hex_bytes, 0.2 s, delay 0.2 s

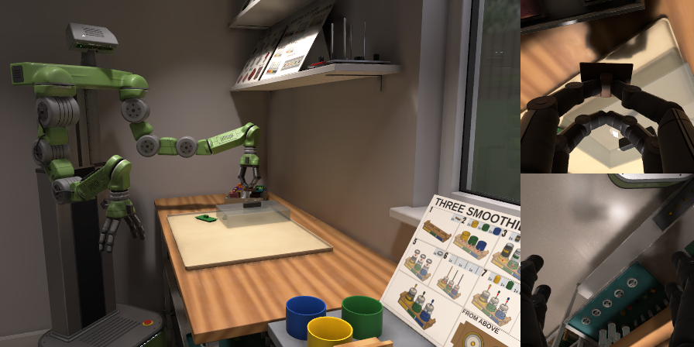R -476 443 1315, 0 100 0, 45 0 89, 126, tips 18 -74 147, 18 74 147, -18 74 147, -18 -74 147. L -58 358 1854, -5 98 -17, 95 0 -31, 6, tips 18 9 146, 18 -13 146, -18 -6 144, -18 4 144. Base. Camera 480, 0 16 99, 100 1 0

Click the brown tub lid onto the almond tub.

8008057FF8008008000008008008008008008008008008008008008009B98227BB7D181C719FFF800800800800800800800800800800800800800800800
